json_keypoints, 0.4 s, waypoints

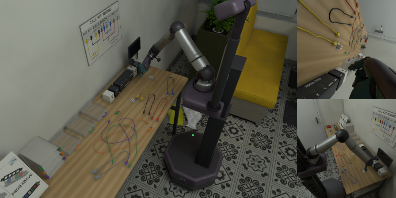R 605 -57 956, 73 45 -52, -59 79 -14, 72, tips 15 -12 123, 15 106 124, 6 44 74, -10 40 66, -21 39 60. Base. Camera -140 1181 2112, 32 -62 -72, -88 -47 0
{"arm": {"points": [517.4, -110.8, 1018.0, 631.9, -93.3, 962.4, 577.6, -20.3, 949.6], "thumb": [15.1, -12.3, 123.0], "index": [15.5, 105.5, 123.8], "middle": [5.9, 43.7, 74.2], "ring": [-10.1, 39.7, 66.2], "little": [-21.1, 38.8, 60.0]}, "base": [0.0, 0.0, 0.000]}

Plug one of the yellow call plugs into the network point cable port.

{"arm": {"points": [532.9, -36.6, 1034.9, 610.1, 20.9, 949.8, 525.0, 54.8, 945.0], "thumb": [14.9, -12.0, 123.1], "index": [15.7, 105.6, 124.2], "middle": [5.9, 43.7, 74.1], "ring": [-10.3, 40.0, 66.0], "little": [-20.8, 38.8, 60.0]}, "base": [-0.1, 0.1, 0.000]}
